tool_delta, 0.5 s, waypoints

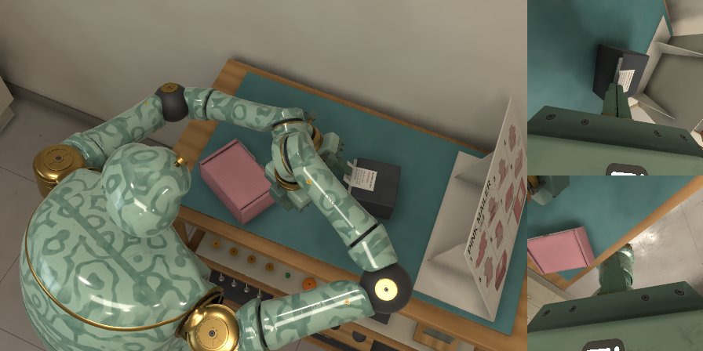R 68 1144 569, 0 100 0, 65 0 -76, 0. L 214 1250 716, 70 69 -16, 67 -72 -18, 0. Base. Camera 1358, 1 87 49, 100 -1 0

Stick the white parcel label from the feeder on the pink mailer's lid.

R501500500 L501548435502500500499
